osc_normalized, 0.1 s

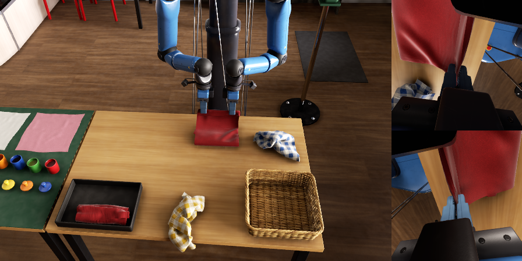R 283 -67 79, 14 0 -99, 99 0 14, 7. L 282 66 78, 13 0 -99, -99 -1 -13, 8. Base. Camera 1458 51 1156, -69 -9 -72, -10 99 -3

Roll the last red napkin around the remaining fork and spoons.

[-0.089, 0.000, -0.041, 0.002, 0.048, -0.001, 0.93, -0.090, 0.002, -0.043, 0.001, 0.041, 0.001, 0.82, 0.000, 0.000, 0.000]
